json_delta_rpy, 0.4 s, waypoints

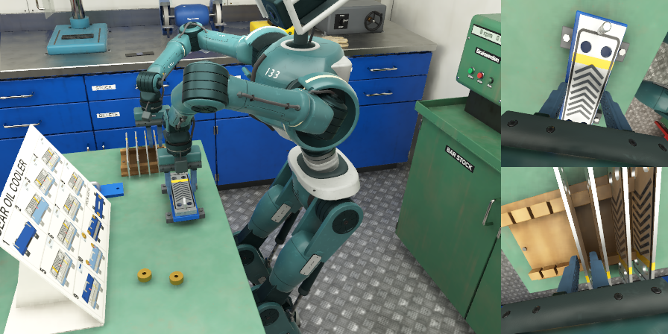R 418 -228 42, 0 0 -100, 100 -2 0, 18. L 369 54 42, 1 0 -100, -100 1 -1, 55. Base. Camera 457 1102 750, -22 -82 -52, -97 25 2

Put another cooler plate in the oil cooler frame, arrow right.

{"right": {"position": {"x": 0.1, "y": 0.0, "z": -0.5}, "rotation": {"roll": 0.1, "pitch": 0.0, "yaw": 0.0}, "grip": 0.00}, "left": {"position": {"x": -0.1, "y": 0.1, "z": -0.3}, "rotation": {"roll": 0.0, "pitch": 0.3, "yaw": 0.0}, "grip": 0.66}, "base": {"forward": -0.1, "left": 0.0, "turn_left": 0.0}}
